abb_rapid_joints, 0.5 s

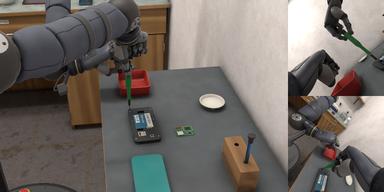R joints 46 42 -74 108 75 -50 -40, 410 -48 1020, 8 6 -99, -5 100 6, 2, tips 16 35 124, 16 60 125, 6 45 63, -10 43 56, -22 42 50. L joints 15 18 -90 84 -79 -97 104, 404 64 962, 84 25 -49, -51 3 -86, 0, tips 21 -44 80, 18 -48 125, 6 -43 74, -10 -40 67, -22 -39 60. Torso joints 920. Base. Camera 509 -868 1489, -6 83 -56, 100 7 -1
T_ROB_R: MoveAbsJ [45.5,41.6,-73.6,107.8,75.5,-49.9,-40.1], vmax, fine, tool0;
T_ROB_R: g_MoveTo 2.1;
T_ROB_R: Set_thumb [15.5,35.3,123.8];
T_ROB_R: Set_index [15.6,59.6,125.3];
T_ROB_R: Set_middle [6.4,45.1,63.0];
T_ROB_R: Set_ring [-10.3,43.0,55.9];
T_ROB_R: Set_little [-22.1,42.1,50.4];
T_ROB_L: MoveAbsJ [14.6,18.1,-90.3,83.9,-79.2,-96.8,104.2], vmax, fine, tool0;
T_ROB_L: g_MoveTo 0.0;
T_ROB_L: Set_thumb [20.9,-44.3,80.4];
T_ROB_L: Set_index [17.6,-47.9,124.6];
T_ROB_L: Set_middle [6.0,-43.4,74.3];
T_ROB_L: Set_ring [-10.1,-39.8,66.6];
T_ROB_L: Set_little [-22.3,-38.7,59.9];
Set_torso [920.5];
Set_base [0.0,0.0,0.0];

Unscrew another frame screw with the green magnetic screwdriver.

T_ROB_R: MoveAbsJ [50.6,35.3,-74.8,95.7,95.1,-65.0,-75.0], vmax, fine, tool0;
T_ROB_R: g_MoveTo 0.0;
T_ROB_R: Set_thumb [17.2,52.9,118.1];
T_ROB_R: Set_index [18.8,41.0,118.3];
T_ROB_R: Set_middle [6.3,45.1,63.0];
T_ROB_R: Set_ring [-10.6,42.4,55.6];
T_ROB_R: Set_little [-21.7,42.2,50.4];
T_ROB_L: MoveAbsJ [14.6,18.0,-90.3,84.0,-79.2,-96.8,104.1], vmax, fine, tool0;
T_ROB_L: Set_thumb [21.0,-44.0,79.8];
T_ROB_L: Set_index [17.2,-47.6,124.3];
T_ROB_L: Set_middle [6.0,-43.2,74.8];
T_ROB_L: Set_ring [-10.1,-39.9,66.5];
T_ROB_L: Set_little [-22.1,-38.9,60.0];
Set_base [0.2,0.0,0.0];
